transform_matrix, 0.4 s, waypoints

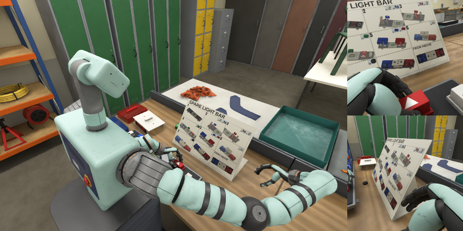R 440 -452 157, -45 54 -71, 76 64 0, 49, tips 12 8 105, 18 70 106, 3 70 105. L 315 -101 74, 0 -59 -81, -100 1 -1, 25, tips 13 -19 105, 18 -56 105, 3 -56 105. Base. Camera -141 -511 806, 59 57 -57, 69 -73 -1
right matrix: -0.456 0.765 -0.455 0.440 0.543 0.644 0.539 -0.452 0.705 -0.001 -0.709 0.157; gripper: 0.049; thumb: 0.012 0.008 0.105; index: 0.018 0.070 0.106; middle: 0.003 0.070 0.105
left matrix: -0.009 -1.000 0.003 0.315 -0.809 0.006 -0.587 -0.101 0.587 -0.008 -0.809 0.074; gripper: 0.025; thumb: 0.013 -0.019 0.105; index: 0.018 -0.056 0.105; middle: 0.003 -0.056 0.105
base: 0.000 0.000 0.000

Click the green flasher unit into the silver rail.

right matrix: -0.456 0.765 -0.455 0.440 0.543 0.644 0.539 -0.453 0.705 -0.001 -0.709 0.157
left matrix: -0.010 -1.000 0.003 0.316 -0.809 0.006 -0.588 -0.100 0.588 -0.009 -0.809 0.102; gripper: 0.052; thumb: 0.013 -0.004 0.105; index: 0.018 -0.073 0.105; middle: 0.003 -0.073 0.105
